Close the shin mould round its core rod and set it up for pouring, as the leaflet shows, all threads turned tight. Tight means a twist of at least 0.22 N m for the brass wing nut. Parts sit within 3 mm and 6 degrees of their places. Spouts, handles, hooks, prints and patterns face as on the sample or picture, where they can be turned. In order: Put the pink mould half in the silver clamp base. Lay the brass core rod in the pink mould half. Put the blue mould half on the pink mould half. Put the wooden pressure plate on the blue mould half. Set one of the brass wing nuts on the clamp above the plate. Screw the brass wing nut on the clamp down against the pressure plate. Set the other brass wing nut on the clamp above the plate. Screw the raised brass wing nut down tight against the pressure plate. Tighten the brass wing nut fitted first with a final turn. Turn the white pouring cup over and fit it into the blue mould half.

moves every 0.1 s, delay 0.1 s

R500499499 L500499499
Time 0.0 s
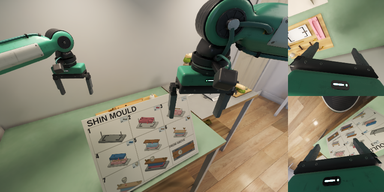C535 R534563314500600499400500495110e623522301 L425583369500600500400500496110e369540297

R500498499 L500497499
R500493499e500495501 L500493499e502494502
R501487499e500488501 L501487499e501488502
R501480499e500481501 L501480498e501481502
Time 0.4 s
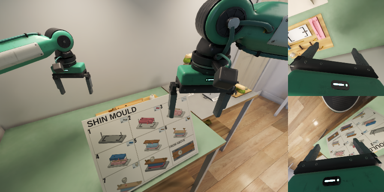C535 R534563314500600499400500495110e623523301 L425582369500600499400500496110e369541296

R500476498e499478501 L500476498e501478502
R500471499e499476501 L500471499e502476502
R500470499e499476501 L500470499e503475502
R500474499e499477501 L501473499e502476502
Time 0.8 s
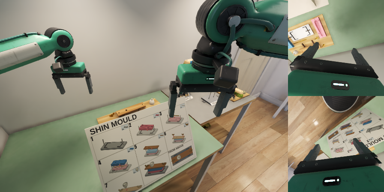C535 R534562314500600499400500496110e623523301 L425581369500600499400500496110e369542297

R500477498e500478501 L501477499e502478502
R501478498e500479501 L500478499e501479502
R501476499e500479501 L500476499e501478502
R500477499e500478501 L500475499e502477501
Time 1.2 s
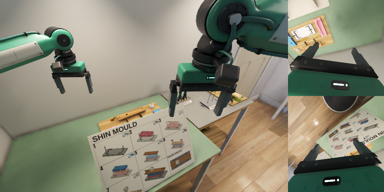C535 R534562314500600499400500495110e623523301 L425581369500600499400500496110e369541297

R500478499e499479501 L501476499e502478502
R500479498e500480501 L500479499e501480502
R501478499e500480501 L500479499e501480502
R501477499e500479501 L500477499e501479502
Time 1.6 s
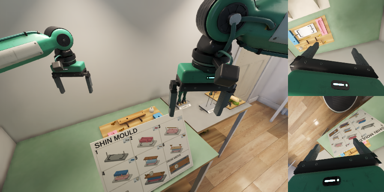C535 R533562314500600499400500495110e623523301 L425581369500600499400500496110e369541297

R500476499e499478501 L501475498e502477502
R500478498e499479501 L501477498e502478501
R500482498e500482502 L500482499e501481502
R501489499e501486502 L500489499e501486502
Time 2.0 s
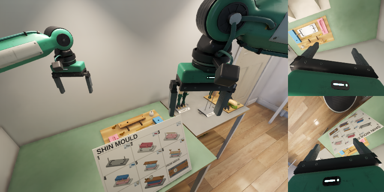C535 R534562314500600499400500495110e623523301 L426581369500600499400500496110e369541296

L500495499
R500499499
hold
hold
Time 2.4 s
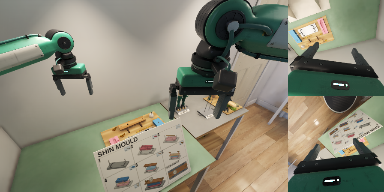C535 R534564313500600499400500495110e623522301 L425583369500600499400500496110e369541296

hold
B501499499
B505493494
B513483485
R504500501 B522470475
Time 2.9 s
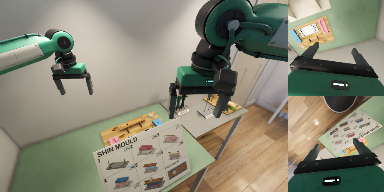C535 R534563314501600500400501495110e627522302 L426583369501600500400501496110e373541299

B529460466
B534453460
B536450457
B536449457
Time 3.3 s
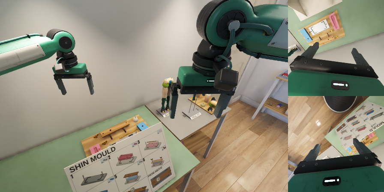C535 R534564314500600499400500496110e628523301 L426583369500600499400500496110e373541301

B534453460
B529460465
B523469472
B515480482
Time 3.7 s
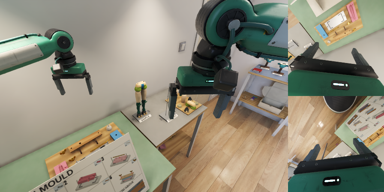C535 R533564313500600499400500495110e625522300 L425583368500600499400500496110e370540297

hold
hold
hold
hold
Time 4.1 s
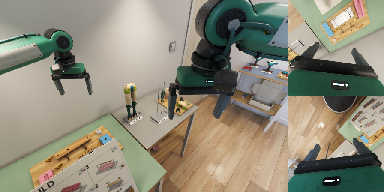C535 R533563313500600499400500495110e622522301 L425583368500600499400500496110e368541295

hold
hold
hold
hold
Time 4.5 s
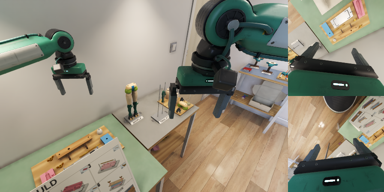C535 R534564314500600499400500495110e623522301 L425583369500600499400500496110e369541296

hold
hold
L500500498
L497504494500498500500
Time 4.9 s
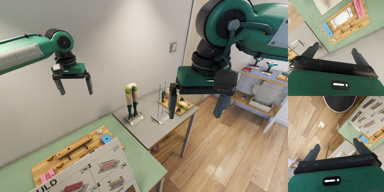C535 R534563314500600499400500495110e624522301 L425583369500600500400500496110e369541296

L493509487500495500500
L485517475500490500500
L477525464500487500460
L472533457500484500460
